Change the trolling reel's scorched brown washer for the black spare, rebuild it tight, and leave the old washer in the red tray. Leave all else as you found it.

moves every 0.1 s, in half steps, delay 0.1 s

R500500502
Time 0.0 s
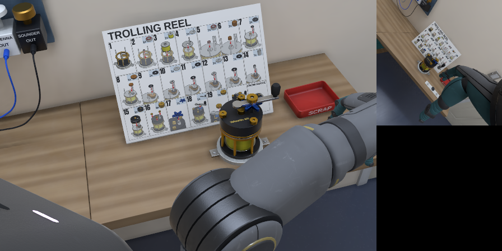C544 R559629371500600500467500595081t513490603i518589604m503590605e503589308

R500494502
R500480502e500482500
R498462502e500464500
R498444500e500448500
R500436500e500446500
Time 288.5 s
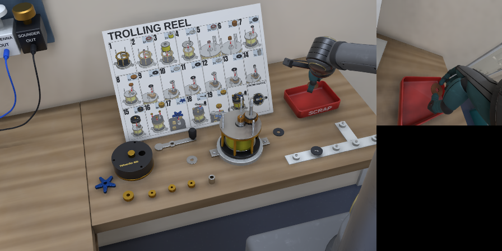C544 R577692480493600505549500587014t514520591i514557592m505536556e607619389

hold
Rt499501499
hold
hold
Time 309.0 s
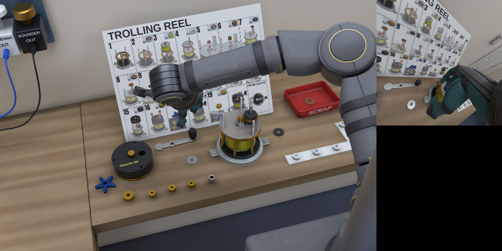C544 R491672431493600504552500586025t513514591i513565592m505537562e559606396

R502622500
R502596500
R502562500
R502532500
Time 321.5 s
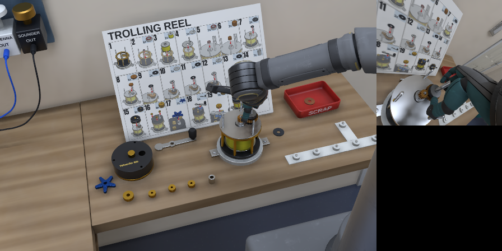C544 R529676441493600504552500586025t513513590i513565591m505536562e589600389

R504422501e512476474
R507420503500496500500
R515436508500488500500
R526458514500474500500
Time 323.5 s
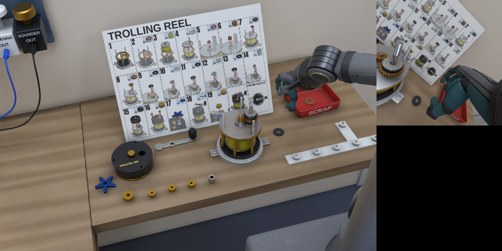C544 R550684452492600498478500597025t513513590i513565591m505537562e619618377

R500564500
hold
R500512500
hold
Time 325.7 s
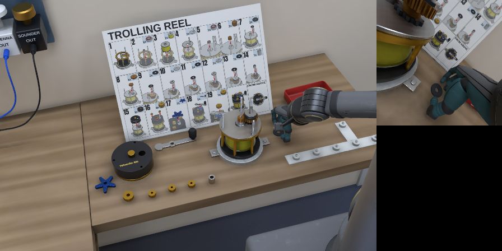C544 R550708452492600498478500597025t513513590i513565591m505537562e618631382

R500502500
hold
Rt501504500i500495500
R500502502
hold
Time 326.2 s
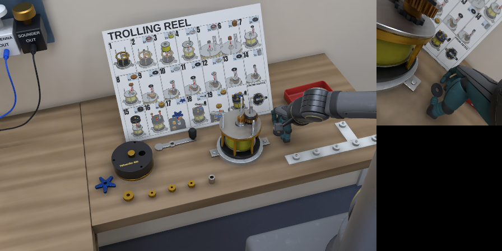C544 R550709452492600498478500597021t513516590i514562591m505537562e618631382

Ri500495500
R500500500t500502500i500495500
hold
Rt500503500i500495500
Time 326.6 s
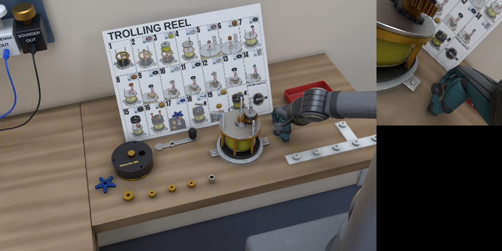C544 R550709452492600498478500597017t514518590i514557591m505537562e618631382

Rt501504500i501495500
Rt500501500i500499500
R500502500t500503499i500497498m500500499
Rm500500497
Rt500505498i501495498
Ri501494498m500500497
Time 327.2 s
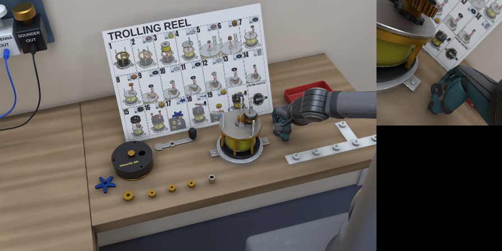C544 R550709452492600498478500597015t514520591i514557591m505537560e618631382

hold
Rt500506498i501492498m500500497
hold
hold
Rm500500498
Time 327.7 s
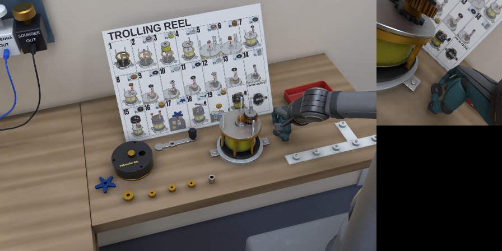C544 R550708452492600498478500597015t514520591i514557592m505537556e618631382

hold
hold
R500492500m500501498
R498480500
R498466498500504500500
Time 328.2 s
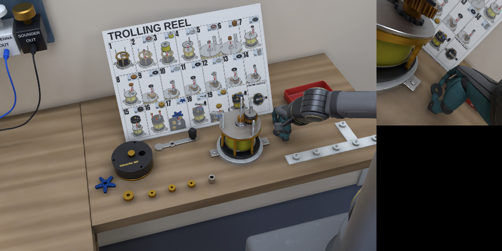C544 R550707452492600498478500597015t514520591i514557592m505537554e618630382

R495456497500508500500
R493452497500514500500
R491448497500518500500
R489446496500520500500
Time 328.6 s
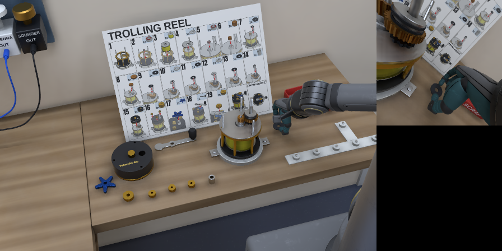C544 R549700452491600498484500599015t514520591i514557592m505538553e618626381

R489444496500520500500
R489446494500520500500
R489446494500520500500e492478501
R489446496500520500500
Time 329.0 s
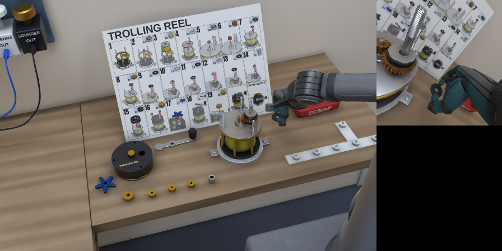C544 R547691451491600500496500600015t514520591i514557592m505538553e616621381

R489444496500520500500
R491446495500520500500
R491446493500520500500
R489446494500520500500
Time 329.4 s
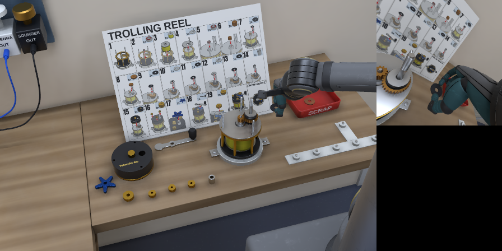C544 R546681450491600501508500600015t514520591i514557592m505538553e614616381

R489444496500520500500
R489444496500520500500e484478504
R491446495500520500500
R489448494500522500500
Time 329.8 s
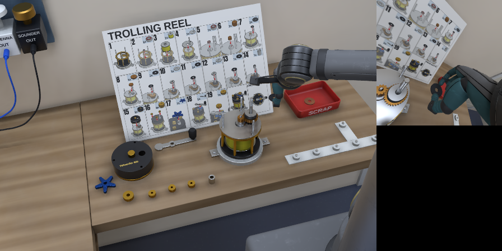C544 R544672449491600502520500598015t514520591i514557592m505538553e612612382

R485450492500522500500
R476452489500524500500
R469458484498524500500
R463468481498524500500
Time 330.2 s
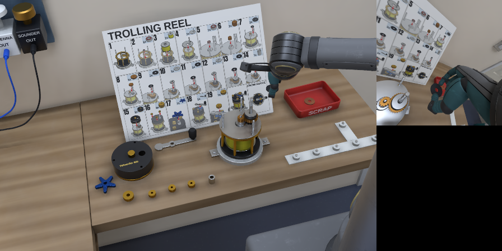C544 R540664447491600503533500594015t514520591i514557592m505538553e607608383

R458478478500524498500
R454488477500522498500e451488526
R454494475500522500500
R458498478500518500500
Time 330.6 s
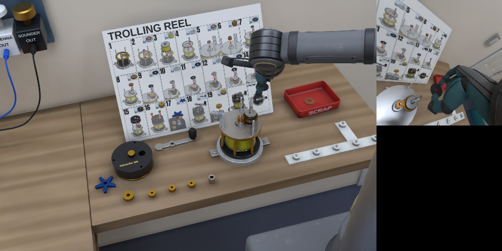C544 R534661444492600504544500590015t514520591i514557592m505538553e601605386

R467500483500514500500
R480500491
R491500495
hold
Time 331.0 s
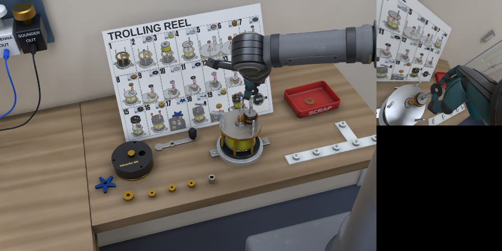C544 R529661441493600505551500586015t514520591i514557592m505538553e595604389

hold
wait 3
R500510500
R500520500
R500526500
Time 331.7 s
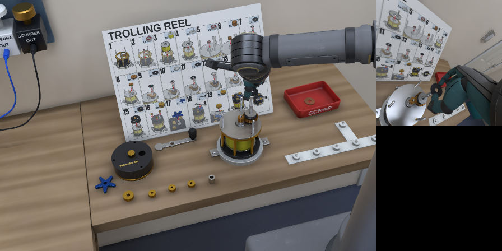C544 R528662441493600505551500586015t514520591i514557592m505538553e595604389

R500524502
R500518502
R502512502
R502508500
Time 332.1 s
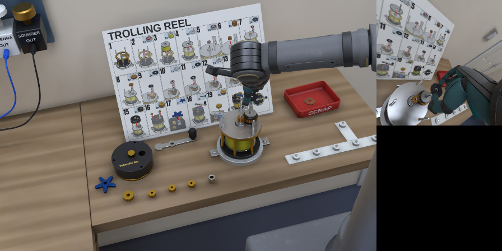C544 R528666441493600504551500586015t514520591i514557592m505538553e594605390

hold
hold
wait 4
R500506500
R500514500e501510506
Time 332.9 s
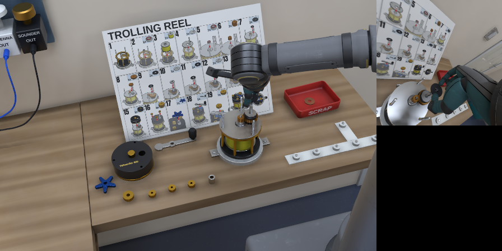C544 R529667441493600504551500586015t514520591i514557592m505538553e594605390

R500528500e500516510
R500538500
R500546500
R498544500t499506498i502491496
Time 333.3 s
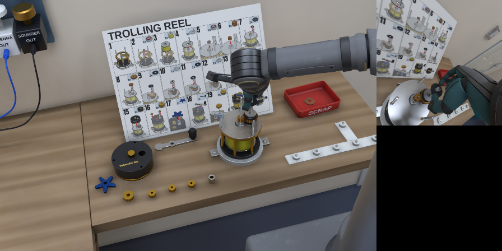C544 R529671441493600504551500586015t514520591i514557592m505538553e594608392

R500536500
R498526500
hold
R500508500
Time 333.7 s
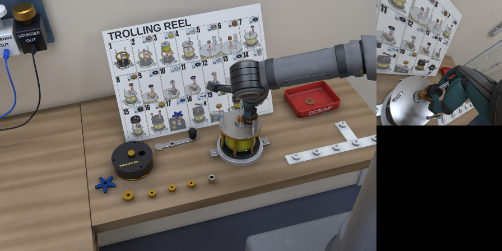C544 R529677441493600504551500586015t513520591i515557593m505538553e593609393

hold
R500502500
hold
hold
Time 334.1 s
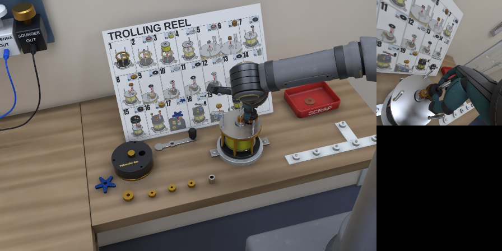C544 R529678441492600504551500586015t512520591i515557593m505538553e593609393

Rt501503499i501496498
Rt500500499i500499500
Rt500499500i500501500
Rt500498500i500502500
Rt500497501i500503500
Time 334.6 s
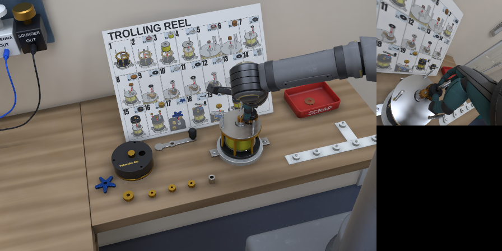C544 R528678441492600504551500586016t513520591i515558593m505538553e593609393

Rt499496500i499503500
Rt500494500i499507500m500499503
Rt501496499i499506499m500500505
Ri499504499m500500505
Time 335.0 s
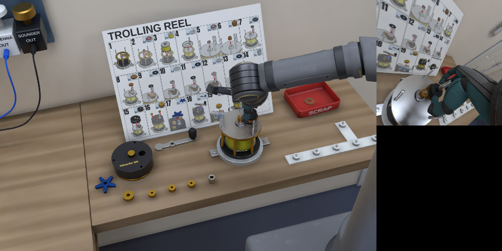C544 R528678441493600504551500586021t512516591i514561593m505537554e593609393

Rm500500505
R500492502m500500504
R500480500m500499504
R500464500
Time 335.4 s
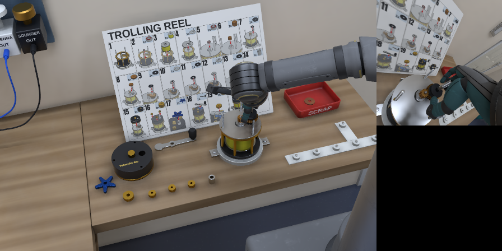C544 R528677441493600504551500586025t513513590i513565592m505537561e593609393

R502448500m500500501e506486489
R500436502e508484487
R500432500e506482487
R500436500
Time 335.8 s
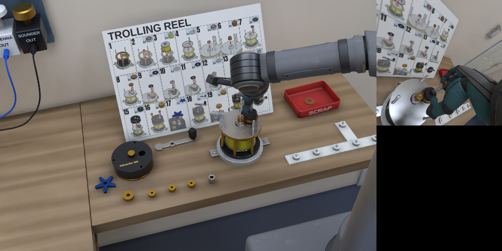C544 R528669441492600505551500586025t513513590i513565592m505537562e594606391

R500446500
R502462500
hold
hold
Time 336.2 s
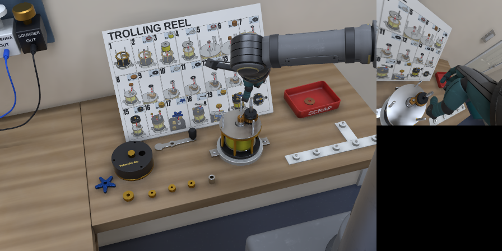C544 R528661441492600505551500586025t513513590i513565592m505537562e595604389

R500498502
hold
hold
hold
Rt500499503i500503504m500500503
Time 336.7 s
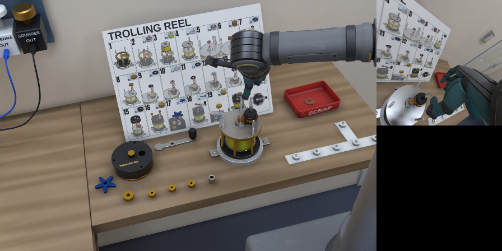C544 R528660441493600504551500586025t513513590i513565592m505537562e594603389

Rt501493510i501510511m499504519
Rt501484513i502519512m499520536
Rt500479510i504519508m500546538
Rt501484504i505510503m501546525
Rt499491500i505505500m501532508
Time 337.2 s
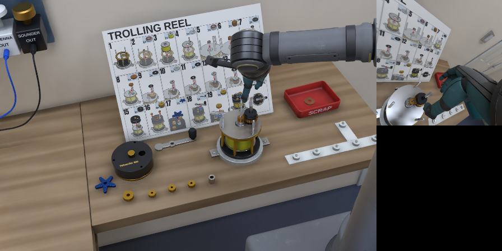C544 R528660441493600504551500586067t514496604i516587605m504564603e594603389

Rt499496499m501517500
hold
hold
hold
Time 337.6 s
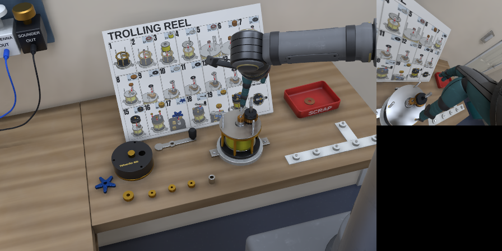C544 R528660441493600504551500586081t513490603i520589604m505589605e594603389

R490494489t500507501i500497501m500497500
R478490475t500513501i500492501m500491500
R454490448500500498500t500516501i500489501m500487500e465492509
R432494427497500496500t499513500i500488500m500488500e446490514
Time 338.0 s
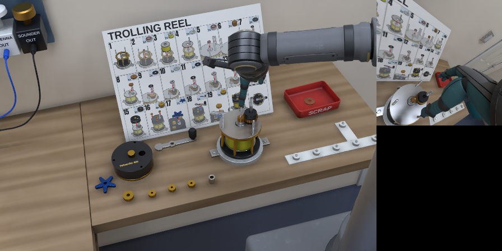C544 R525659437493600505551500586068t513501605i520581606m505582605e592602389

R416498410t499512500i500489500m500488500e428490519
R411504404497502496500t500514500i500489500m500488500e416490519
R418526409497502494500t500508500i500489500m500488500e412498519
R430554422495500495500t500506500i500489500m500488500e412510521
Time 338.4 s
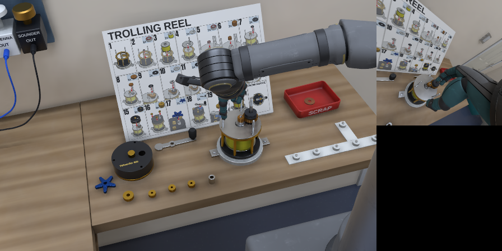C544 R512659424495600504551500586043t513514605i520570606m505569605e583601392

R449588445495500495500t500503500i500495500m500495500e427526525
R469612468495500497500t500503500i500495500m500495500e442540529
R483626482497500496500t500501500i500499500m500499500e450552530
R488626488497500496500t500503499i500496499m500497499e454556527
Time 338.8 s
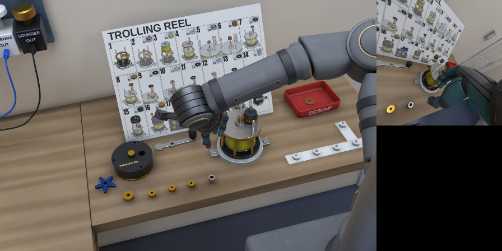C544 R504677415498600501552500586030t513518605i520561606m505560605e568606397

R490604489t500501500i500498500m500499500e463548522
R495576493498500498500t500502500i500498500m500499500
R497542496t501506499i500497500m500497500
R502520500t500501500i500499500m500499500
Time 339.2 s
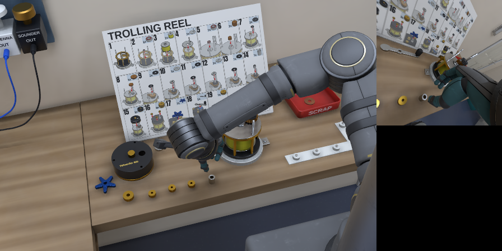C544 R502692413500600500552500586025t513521604i520558605m505558605e562613400

Rt500499500i500501500m500501500
hold
Ri500501500
hold
hold
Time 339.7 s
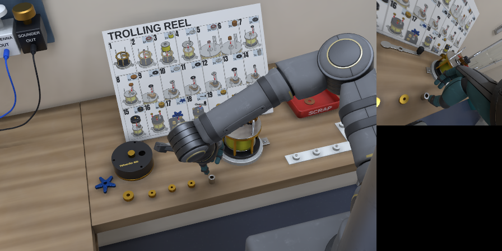C544 R502692413500600500552500586027t513520604i520559605m505559605e562614400

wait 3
R502510498
R502524498
R501544496
R502554498
R504550497e489530508
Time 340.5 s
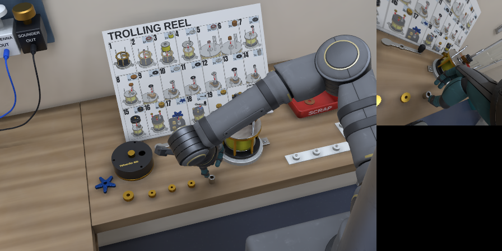C544 R502696413500600500551500586027t513520604i520559605m505559605e561615401

R502536500
R502518500
hold
R502502500
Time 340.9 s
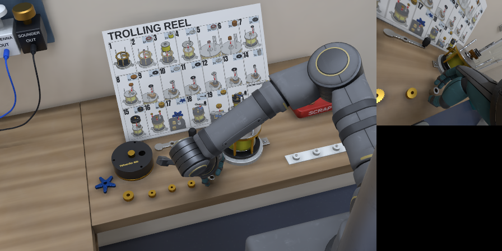C544 R503703412500600500551500586027t513520604i520559605m505559605e559619402

Rt500502500i500497500m500498500
Rt500508500i500492500m500492500
Rt500507500m500493500
Rt500505499i500498499m500498499
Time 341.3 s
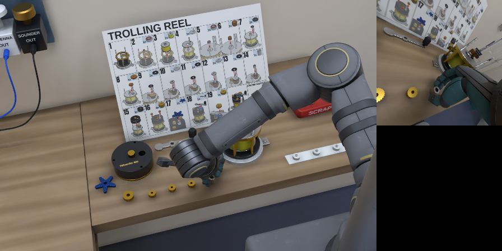C544 R503703412500600500552500586016t513525604i520553605m505554605e559619402

Rt500499500i500498500m500499500
Rt500503500i500496500m500496500
Rt500502501i500496501m500497501
Rt500503500i500496500m500496500
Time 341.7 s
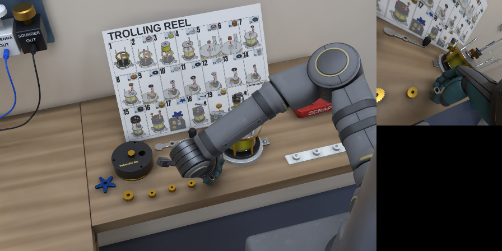C544 R503703412500600500552500586012t513527604i520550606m505551605e559619402

Ri500498499m500499499
Rt501507497i499496498m500497498
Rt501512496i499495498m500495498
Rt501513496i499495498m500495498
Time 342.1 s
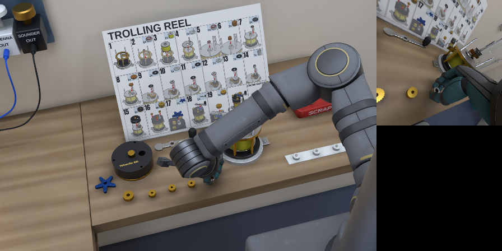C544 R503703412500600500552500586010t513527604i520549605m505551605e559619402

Ri499494498m499494498
Ri499493498
hold
hold
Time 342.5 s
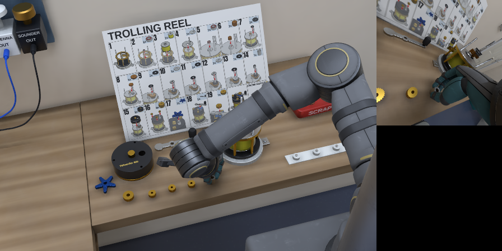C544 R503703412500600500552500586008t513529604i520548605m505550605e559619402

R500482502
R500464502
R505432503
R507408505e530454487
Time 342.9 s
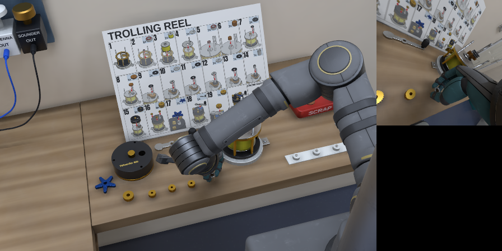C544 R503698412500600500552500586008t513529604i520548605m505550605e561616401

R509388509e538446482
R510376511e539446478
R512372512e539444474
R512370514e535434462
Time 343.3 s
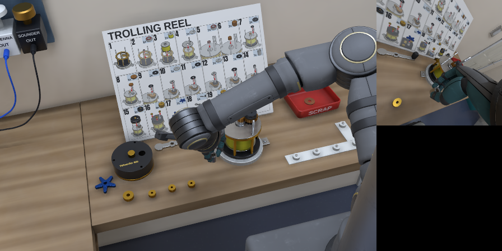C544 R504678414499600500551500586008t513529604i520548605m505550605e567607398

R522376523e538430454
R532388536e544440457
R553420557e556466469
R570454578e566488482
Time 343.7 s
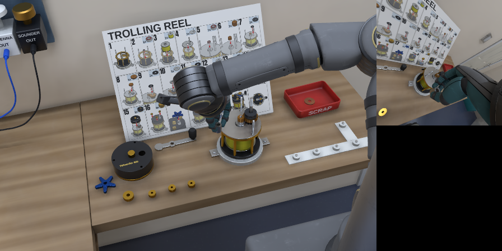C544 R509659419500600500551500586008t513529604i520548605m505550605e575597391

R583482595e569504488
R586494598e565510490
R578500589
R568504575
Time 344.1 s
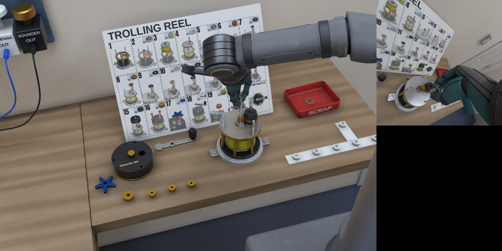C544 R522657435500600500552501586008t513529604i520548605m505550605e586598389

R544514548
R522522525
R507520507
hold
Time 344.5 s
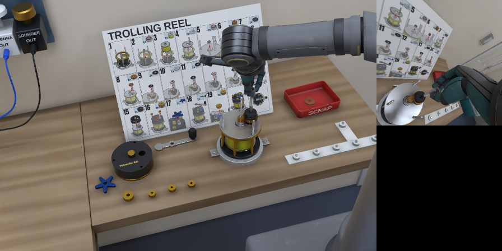C544 R528660441500600500551500586008t513529604i520548605m505550605e589599389

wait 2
R500500500
R500504500
R500508502
R500512502
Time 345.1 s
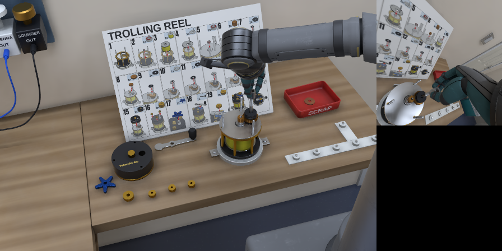C544 R528661441500600500552500586008t513529604i520548605m505550605e589599389

R500512502
R500508500
hold
hold
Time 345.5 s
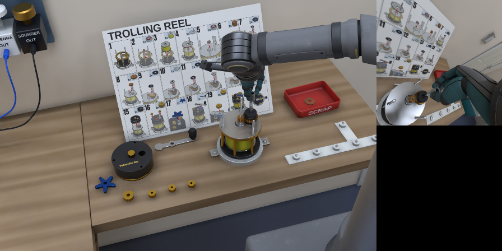C544 R528663441500600500552500586008t513529604i520548605m505550605e589600389

hold
R502514500e503510506
R502530500e501514510
R502544500e500518514
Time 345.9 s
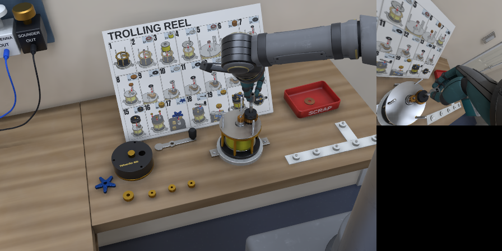C544 R528665441500600500552500586008t513529604i520548605m505550605e589601390

R502546500e498516512
R502540500
R502530500
hold
